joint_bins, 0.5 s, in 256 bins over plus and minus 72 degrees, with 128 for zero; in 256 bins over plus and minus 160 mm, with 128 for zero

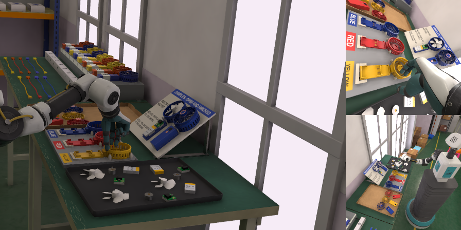R joints 7 32 106 47 -76 -21, 462 -323 73, 0 0 -100, 86 51 0, 36, tips 15 22 125, 23 73 125, 7 73 126, -10 40 66, -21 39 60. Torso joints 454. Base. Camera -484 -1575 645, 67 69 -28, 73 -67 9

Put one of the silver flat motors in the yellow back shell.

108 150 128 136 154 145 94 128 128 128 128 128 128 128 128 128 128 128 128 128 128 128 128 128 128 128
